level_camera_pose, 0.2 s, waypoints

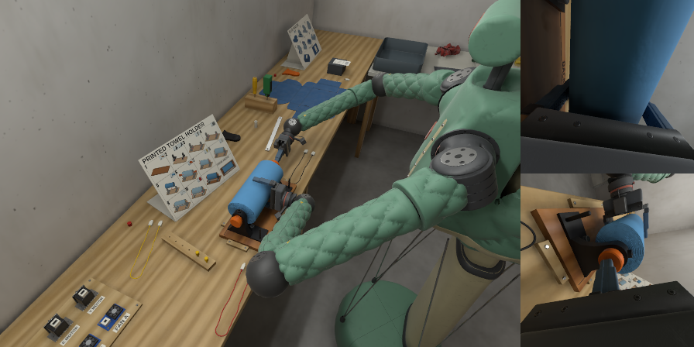R 67 985 1178, -40 34 -85, -14 -94 -31, 0. L -23 983 994, -92 0 40, 1 -100 3, 110. Base. Camera 1098, 0 67 75, 100 1 0
R517746544460534415486406469000 L494746498408500540501400503110 B500500500

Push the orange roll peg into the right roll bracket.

R518746546460534415486406469000 L494745499408500540501400502110
